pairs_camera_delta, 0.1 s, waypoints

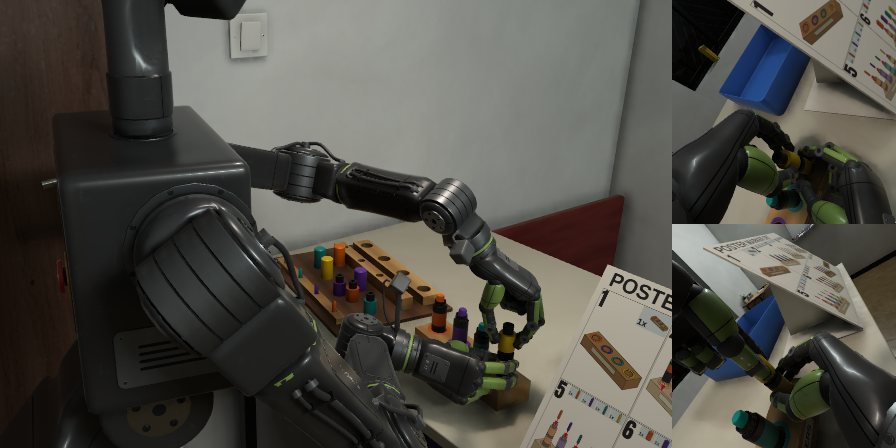R 253 213 1087, 84 11 53, 48 32 -82, 17, tips 14 30 124, 23 62 126, 6 62 125, -10 43 56, -22 42 51. L 257 169 1073, -3 93 37, -99 -7 11, 17, tips 15 -30 124, 24 -62 125, 6 -63 125, -10 -40 60, -21 -40 54. Base. Camera 1405, 2 -93 -36

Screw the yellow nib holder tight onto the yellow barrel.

R: position x=+1 y=+0 z=+0 rotation rx=-0.2 ry=-0.5 rz=-0.2 grip=-15 thumb thumb_x=+4 thumb_y=+30 thumb_z=-12 index index_x=-2 index_y=-17 index_z=-6 middle middle_x=+0 middle_y=-15 middle_z=-7 ring ring_x=+0 ring_y=+0 ring_z=+0 little little_x=+1 little_y=-1 little_z=+1 | L: position x=+0 y=+0 z=+0 rotation rx=-1.2 ry=+21.0 rz=+7.9 grip=-14 thumb thumb_x=+1 thumb_y=-16 thumb_z=-5 index index_x=-2 index_y=+9 index_z=-3 middle middle_x=+0 middle_y=+7 middle_z=-3 ring ring_x=+0 ring_y=-1 ring_z=-2 little little_x=+0 little_y=-1 little_z=-1 | base forward=+0 left=+1 turn_left=+0.0
